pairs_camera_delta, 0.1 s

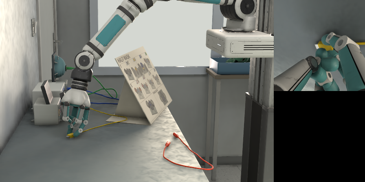R -237 141 1596, -19 98 -7, 95 17 -24, 27, tips 0 32 91, 21 -8 151, 12 18 152, 8 -6 126, 18 4 107. Base. Camera 515, 1 -98 -22

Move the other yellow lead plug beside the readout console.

position x=+1 y=-2 z=+0 grip=+1 thumb thumb_x=+0 thumb_y=-4 thumb_z=+9 index index_x=-3 index_y=+8 index_z=-1 middle middle_x=+1 middle_y=-8 middle_z=-2 ring ring_x=+2 ring_y=-9 ring_z=-10 little little_x=+3 little_y=+3 little_z=-10 | base forward=+0 left=+0 turn_left=+0.0
